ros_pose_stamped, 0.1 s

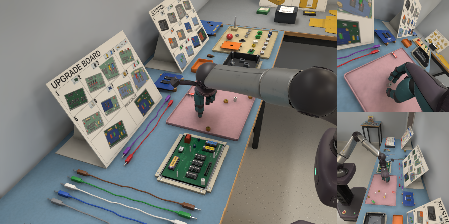R 554 -52 31, 0 0 -100, 35 -94 0, 20, tips 15 29 124, 24 64 125, 7 64 125, -10 41 66, -22 40 60. Base. Camera 276 859 693, 33 -75 -57, -92 -39 -3
pose: {position: {x: 0.5539, y: -0.0520, z: 0.0310}, orientation: {x: 0.984, y: 0.178, z: 0.000, w: 0.002}}
gripper: {position: 0.0197}
thumb: {thumb_x: 0.0150, thumb_y: 0.0293, thumb_z: 0.1242}
index: {index_x: 0.0240, index_y: 0.0639, index_z: 0.1252}
middle: {middle_x: 0.0066, middle_y: 0.0641, middle_z: 0.1252}
ring: {ring_x: -0.0098, ring_y: 0.0406, ring_z: 0.0660}
little: {little_x: -0.0218, little_y: 0.0395, little_z: 0.0596}
base: {forward: 0.0000, left: 0.0000, turn_left: 0.000}

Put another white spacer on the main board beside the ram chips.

pose: {position: {x: 0.5542, y: -0.0524, z: 0.0234}, orientation: {x: 0.984, y: 0.177, z: 0.000, w: 0.001}}
gripper: {position: 0.0196}
thumb: {thumb_x: 0.0152, thumb_y: 0.0300, thumb_z: 0.1244}
index: {index_x: 0.0240, index_y: 0.0635, index_z: 0.1251}
middle: {middle_x: 0.0066, middle_y: 0.0642, middle_z: 0.1252}
ring: {ring_x: -0.0098, ring_y: 0.0407, ring_z: 0.0658}
little: {little_x: -0.0216, little_y: 0.0395, little_z: 0.0597}
